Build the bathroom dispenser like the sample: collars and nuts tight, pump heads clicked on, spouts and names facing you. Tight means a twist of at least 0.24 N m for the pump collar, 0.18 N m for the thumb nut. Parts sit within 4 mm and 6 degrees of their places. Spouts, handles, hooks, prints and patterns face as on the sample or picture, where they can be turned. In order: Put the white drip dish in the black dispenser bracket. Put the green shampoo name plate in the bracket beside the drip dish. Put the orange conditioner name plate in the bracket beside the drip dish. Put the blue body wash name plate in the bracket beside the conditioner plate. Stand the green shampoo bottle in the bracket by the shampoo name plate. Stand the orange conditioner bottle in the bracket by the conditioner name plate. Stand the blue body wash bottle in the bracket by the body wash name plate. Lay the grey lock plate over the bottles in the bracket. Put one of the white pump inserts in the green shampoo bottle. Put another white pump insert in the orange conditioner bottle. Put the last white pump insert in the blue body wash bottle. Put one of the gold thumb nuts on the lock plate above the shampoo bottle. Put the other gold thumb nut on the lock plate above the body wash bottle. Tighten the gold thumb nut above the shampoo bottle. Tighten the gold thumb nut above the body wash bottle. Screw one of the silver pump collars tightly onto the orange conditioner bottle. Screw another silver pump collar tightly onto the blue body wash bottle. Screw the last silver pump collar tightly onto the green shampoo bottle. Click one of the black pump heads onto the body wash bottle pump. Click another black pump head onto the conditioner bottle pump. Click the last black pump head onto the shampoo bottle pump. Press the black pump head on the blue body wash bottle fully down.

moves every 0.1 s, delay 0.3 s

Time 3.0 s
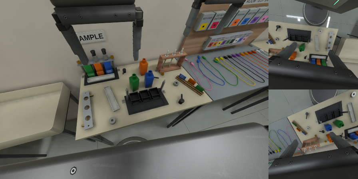C554 R560537337500600500401500486110e597470284 L486534296500600500401500485110e426463262

hold
B500500502
B500500508
B500500516
B500500525
R498500500 B500500533
L499500500 B500500542
B500500548
B500500555
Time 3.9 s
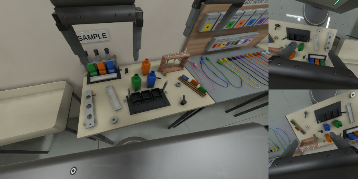C554 R560537337500600500401500486110e597470284 L486534296500600500401500485110e426463262

R499499500 L499500499 B500500561
B500500567
B500500573
R499500500 L499500500 B500500578
B500500580
